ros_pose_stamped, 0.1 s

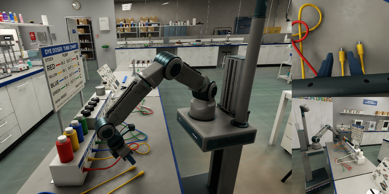R 525 201 60, -42 -17 -89, -37 93 0, 31. Base. Camera 582 834 599, -20 -91 -35, -97 22 -3
pose: {position: {x: 0.5245, y: 0.2012, z: 0.0600}, orientation: {x: 0.181, y: -0.956, z: 0.044, w: 0.228}}
gripper: {position: 0.0307}
base: {forward: 0.0000, left: 0.0000, turn_left: 0.000}

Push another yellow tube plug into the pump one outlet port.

pose: {position: {x: 0.5244, y: 0.2038, z: 0.0570}, orientation: {x: 0.175, y: -0.957, z: 0.042, w: 0.228}}
base: {forward: 0.0001, left: 0.0000, turn_left: 0.000}
